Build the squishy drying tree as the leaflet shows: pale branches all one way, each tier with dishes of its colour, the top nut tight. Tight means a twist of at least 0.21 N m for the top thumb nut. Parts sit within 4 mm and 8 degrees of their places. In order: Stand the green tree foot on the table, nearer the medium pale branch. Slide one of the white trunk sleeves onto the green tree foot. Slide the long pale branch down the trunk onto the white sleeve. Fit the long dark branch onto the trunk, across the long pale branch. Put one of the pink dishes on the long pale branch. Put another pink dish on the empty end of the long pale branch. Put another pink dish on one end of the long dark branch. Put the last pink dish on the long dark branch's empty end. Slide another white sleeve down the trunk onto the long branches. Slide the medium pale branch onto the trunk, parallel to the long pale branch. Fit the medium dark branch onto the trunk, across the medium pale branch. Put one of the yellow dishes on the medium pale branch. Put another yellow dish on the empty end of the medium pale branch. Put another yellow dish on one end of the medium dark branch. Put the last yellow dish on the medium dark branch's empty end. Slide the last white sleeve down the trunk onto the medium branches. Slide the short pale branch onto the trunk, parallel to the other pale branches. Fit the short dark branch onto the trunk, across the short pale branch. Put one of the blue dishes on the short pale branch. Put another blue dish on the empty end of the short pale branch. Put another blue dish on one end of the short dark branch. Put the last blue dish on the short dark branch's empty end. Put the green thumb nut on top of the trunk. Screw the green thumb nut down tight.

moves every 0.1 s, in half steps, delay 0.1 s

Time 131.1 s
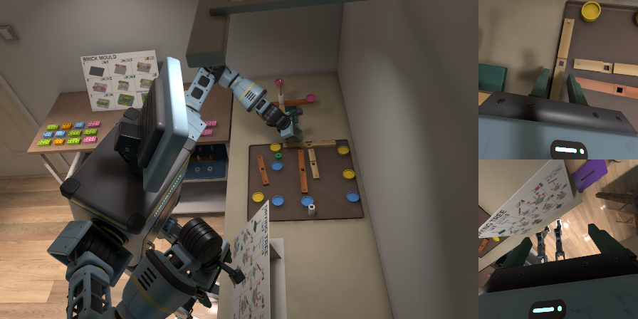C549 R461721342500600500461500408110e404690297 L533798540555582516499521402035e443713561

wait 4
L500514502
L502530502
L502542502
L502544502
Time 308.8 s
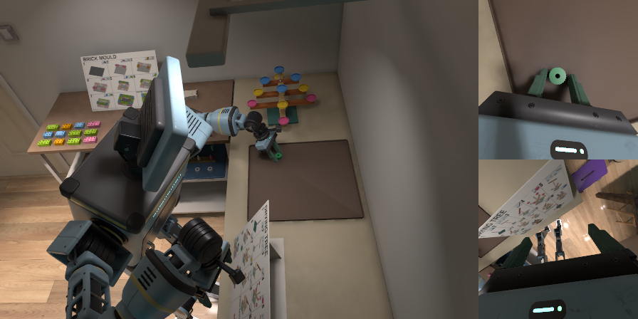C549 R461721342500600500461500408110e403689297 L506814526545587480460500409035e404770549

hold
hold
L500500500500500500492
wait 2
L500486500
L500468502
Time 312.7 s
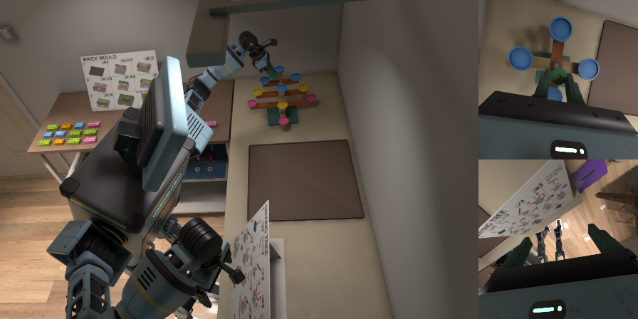C549 R461721342500600500461500408110e403689297 L509755598550587498497500400028e422742563

L519512506
L508508502
L502504500
hold
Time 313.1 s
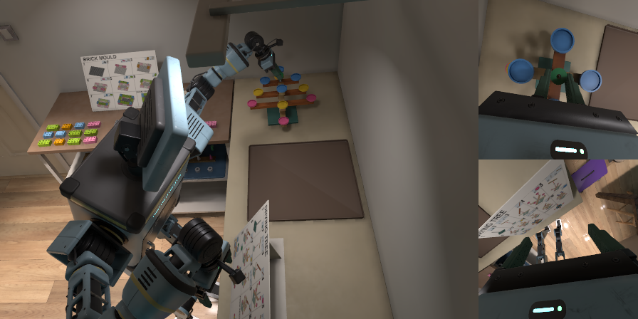C549 R461721342500600500461500408110e403689297 L514757600550587498497500400028e426740564

hold
hold
L498502500
L498504500
L500506500
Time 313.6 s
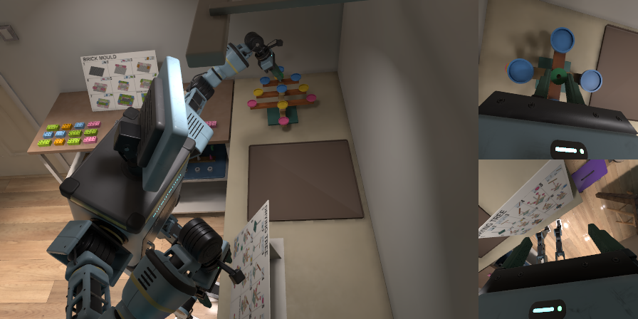C549 R461721342500600500461500408110e403689297 L514758600550587499497500400028e426740563

L500508500
L500510500
L500510500
L500508500
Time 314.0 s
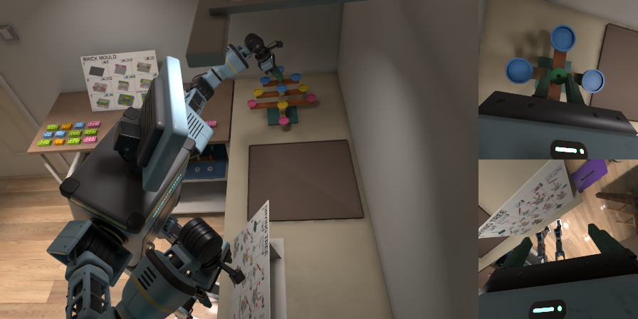C549 R461721342500600500461500408110e403689297 L514759600550587499497500400028e425741563

L500508500
L500508500
hold
L500500500
hold
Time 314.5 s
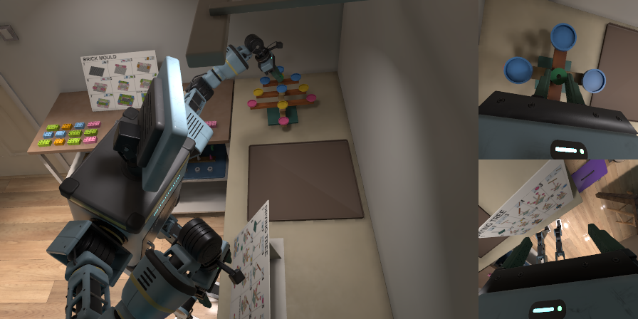C549 R461721342500600500461500408110e403689297 L514760600550587498497500400028e425741563

hold
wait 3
L500500500500500500511
hold
hold
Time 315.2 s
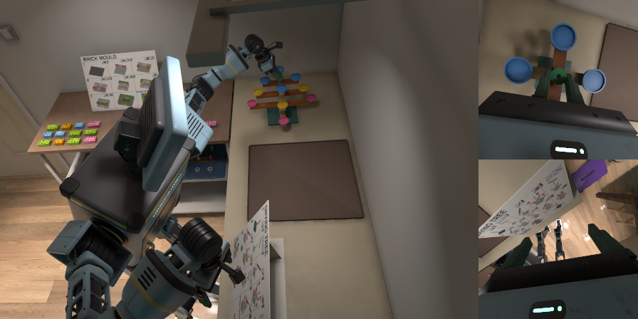C549 R461721342500600500461500408110e403689297 L514760600550587498497499400028e425741563

hold
L500500500502500502500
L500500500501500506500
L500502500501500515500
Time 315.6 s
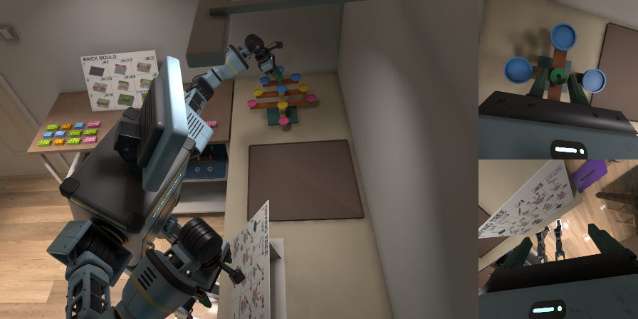C549 R461721342500600500461500408110e403689297 L514760600549587499497500400039e425741563

L500502500501500525500
L500500500502500531500
L498500500501500535500
L496500501503498537500
